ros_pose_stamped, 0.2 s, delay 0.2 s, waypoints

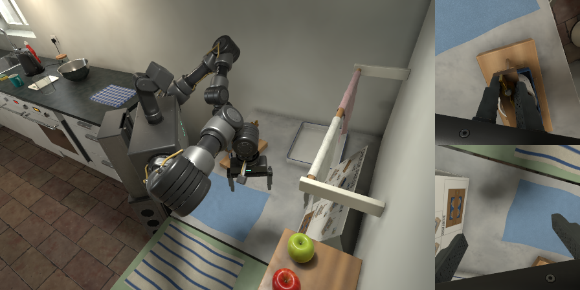R 360 -331 331, 0 0 -100, -98 18 0, 110. L 326 73 166, 0 1 -100, -21 98 1, 20. Base. Camera 282 -887 1026, -1 75 -66, 98 -12 -14
right_pose: {position: {x: 0.3598, y: -0.3308, z: 0.3312}, orientation: {x: -0.639, y: 0.769, z: -0.001, w: 0.001}}
right_gripper: {position: 0.1100}
left_pose: {position: {x: 0.3259, y: 0.0730, z: 0.1656}, orientation: {x: 0.108, y: -0.994, z: -0.003, w: 0.000}}
left_gripper: {position: 0.0198}
base: {forward: 0.0000, left: 0.0000, turn_left: 0.000}

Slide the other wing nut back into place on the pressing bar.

right_pose: {position: {x: 0.3600, y: -0.3313, z: 0.3309}, orientation: {x: -0.639, y: 0.769, z: -0.001, w: 0.001}}
left_pose: {position: {x: 0.3260, y: 0.0721, z: 0.1660}, orientation: {x: 0.134, y: -0.991, z: -0.002, w: 0.005}}
left_gripper: {position: 0.0238}
